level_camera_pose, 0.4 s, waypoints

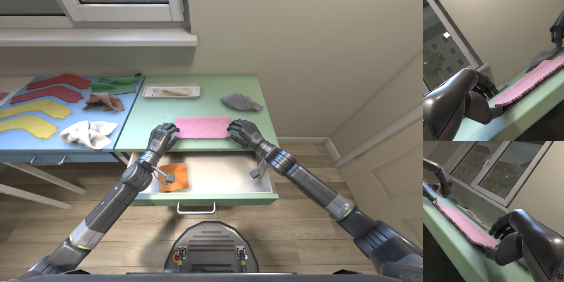R 86 493 388, -51 62 60, -40 -79 47, 24, tips 15 27 124, 21 67 125, 4 67 125, -12 67 122, -27 69 109. L -150 494 379, 26 61 75, -21 79 -58, 24, tips 15 -27 124, 21 -66 125, 4 -66 125, -13 -67 121, -28 -69 109. Base. Head 0 48. Camera 1291, 0 82 58, 100 0 0
R522623347449562560460421547024t500500500i500500500m500500500r500500500l500500500 L463623345526561575479579442024t500500500i500500500m500500500r500500500l500500500 B500500500 E500500

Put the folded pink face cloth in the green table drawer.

R524618344449562560460421547029t500498500i500503500m500503500r500503500l500503500 L461618341526561575479579442030t500502500i500498500m500498500r500498500l500498500 E499500
